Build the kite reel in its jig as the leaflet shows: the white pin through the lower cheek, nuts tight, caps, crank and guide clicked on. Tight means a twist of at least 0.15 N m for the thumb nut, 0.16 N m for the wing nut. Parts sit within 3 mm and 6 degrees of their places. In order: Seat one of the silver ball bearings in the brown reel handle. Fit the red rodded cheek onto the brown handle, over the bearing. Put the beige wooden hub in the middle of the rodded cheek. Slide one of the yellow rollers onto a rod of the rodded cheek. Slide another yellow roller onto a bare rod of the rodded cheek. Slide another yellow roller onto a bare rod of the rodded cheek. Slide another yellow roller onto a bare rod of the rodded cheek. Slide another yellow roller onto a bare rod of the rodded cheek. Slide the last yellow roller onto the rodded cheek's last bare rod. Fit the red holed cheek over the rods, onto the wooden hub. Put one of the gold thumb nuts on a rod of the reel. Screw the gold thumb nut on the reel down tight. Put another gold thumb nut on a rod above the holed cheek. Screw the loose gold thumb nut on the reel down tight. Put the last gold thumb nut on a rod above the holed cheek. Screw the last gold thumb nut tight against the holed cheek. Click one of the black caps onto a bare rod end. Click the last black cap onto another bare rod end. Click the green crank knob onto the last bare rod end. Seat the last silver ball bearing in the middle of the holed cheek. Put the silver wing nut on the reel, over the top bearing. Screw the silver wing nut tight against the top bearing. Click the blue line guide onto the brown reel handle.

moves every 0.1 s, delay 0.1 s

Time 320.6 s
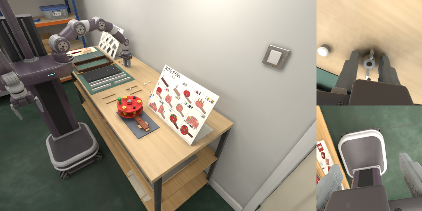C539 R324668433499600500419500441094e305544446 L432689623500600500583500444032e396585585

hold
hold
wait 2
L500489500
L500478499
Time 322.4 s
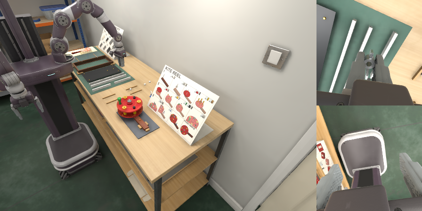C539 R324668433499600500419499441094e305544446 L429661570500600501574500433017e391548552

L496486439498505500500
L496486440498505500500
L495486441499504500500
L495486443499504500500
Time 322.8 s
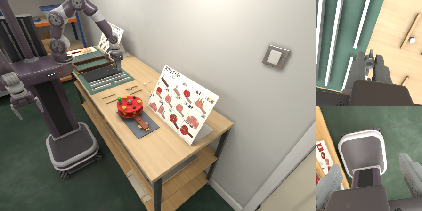C539 R324668432499600500419499441094e305544446 L428655541501600501567500426017e386541534

L496488449498503501500
L496490458498502501500
L497492471499502500500
L498495482
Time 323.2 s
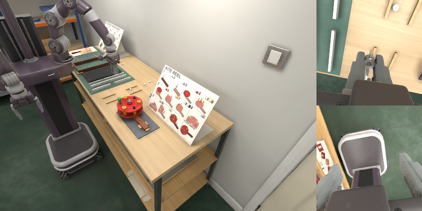C539 R324668432499600501419499441094e305544446 L427650521500600501564501424017e383539525

L499497492
hold
hold
hold
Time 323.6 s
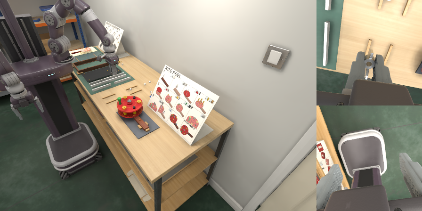C539 R324668432499600501419499441094e305544446 L427650518500600500564500423017e383539524

hold
hold
hold
L498499501
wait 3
B503500500
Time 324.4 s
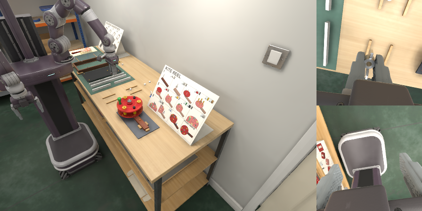C539 R324668432499600501419500441094e305544446 L427650518500600500564500423017e382539524

B512500500
B525500500
B538500500
B548500501
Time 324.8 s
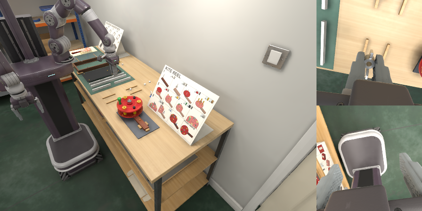C539 R326667429499600500419500441094e308544442 L429649515501600500564499423017e386538520

B555500501
B559500500
B560500500
B558500501
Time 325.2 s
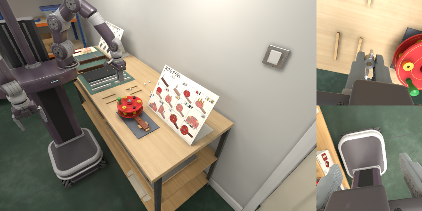C539 R343668407499600501419500441094e326544418 L445650492500600500564500423017e403539496

B552500501
B543500500
B532500500
B519500500
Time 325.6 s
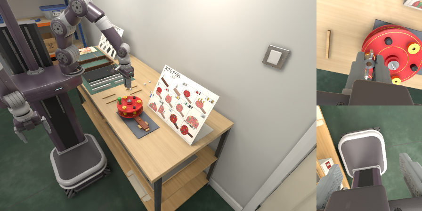C539 R356668389499600501419500441094e337544403 L458650475500600501564501423017e414538481

hold
hold
hold
hold
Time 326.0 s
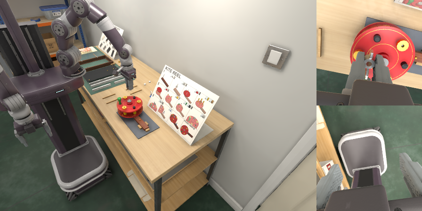C539 R357667388499600500419500441094e338544401 L459649474500600500564500423017e415538480

hold
hold
hold
hold
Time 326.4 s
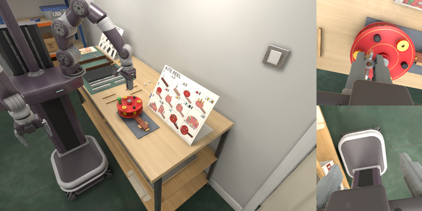C539 R357668387499600501419500441094e339544401 L460650473500600500564500423017e416539479

L498500493500502500500
L498502483500505500500
L497506476500508500500
L497509474499509500500
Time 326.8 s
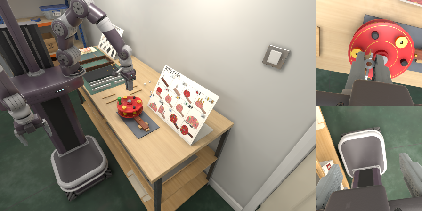C539 R357668388499600500419499441094e339544401 L460651468500600501560501420017e416540476

L497509482499506500500
L498508492499503500500
L499505498
hold
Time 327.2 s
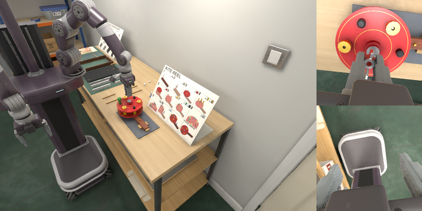C539 R357668387499600501419500441094e338544401 L459655462500600500554500416017e418542473

hold
hold
L498503496500500499500
L498507492
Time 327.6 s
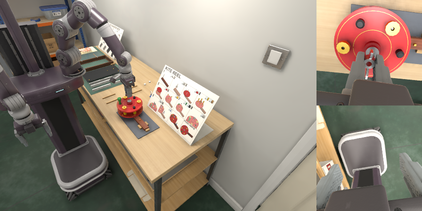C539 R357668387499600501419500441094e339544401 L459656461500600500554500416017e419542473

L498507494
L498506498
L498507501
L499509501
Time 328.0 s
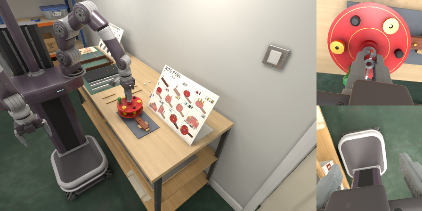C539 R357668387499600501419500441094e338544401 L459659459500600500553500415017e420544471

L499506500
L499506500
hold
hold
L499498501
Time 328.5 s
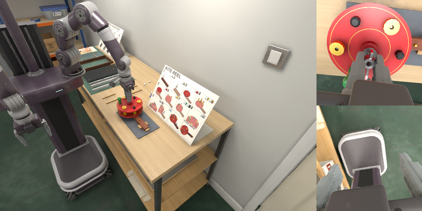C539 R357668387499600501419500441094e339544401 L459660459501600500554499416017e421545471

L499491502
L500486505
L499487508
L498492506
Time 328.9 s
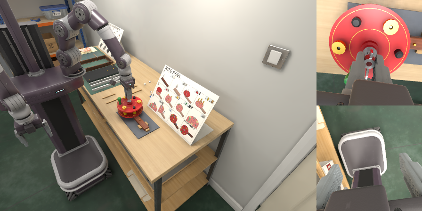C539 R357668387499600501419499441094e338544401 L459656461501600500554499416017e419542473

hold
hold
hold
L499503495
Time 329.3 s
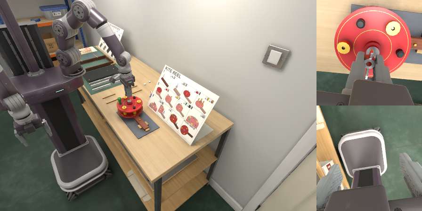C539 R357668387499600501419500441094e338544401 L459655462500600500553500416017e418542473

L499507492
L499507494
L499506498
L499508500
